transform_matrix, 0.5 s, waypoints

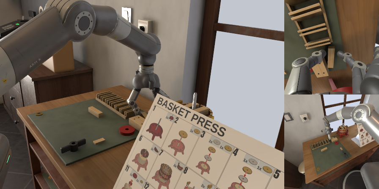R 623 433 844, -1 0 -100, 99 10 -1, 35, tips 0 -30 176, 30 124 157, 0 28 178, -30 124 157. Base. Camera 345 -508 1316, 25 89 -38, 97 -26 3
matrix: -0.102 0.995 -0.006 0.623 0.995 0.102 0.000 0.433 0.001 -0.006 -1.000 0.844; gripper: 0.035; thumb: 0.000 -0.030 0.176; index: 0.030 0.124 0.157; middle: 0.000 0.028 0.178; ring: -0.030 0.124 0.157
base: 0.000 0.000 0.000

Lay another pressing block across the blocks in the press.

matrix: -0.102 0.995 -0.003 0.623 0.995 0.102 0.002 0.433 0.003 -0.003 -1.000 0.835; thumb: 0.000 -0.030 0.175; ring: -0.030 0.125 0.156
base: 0.000 0.000 -0.001
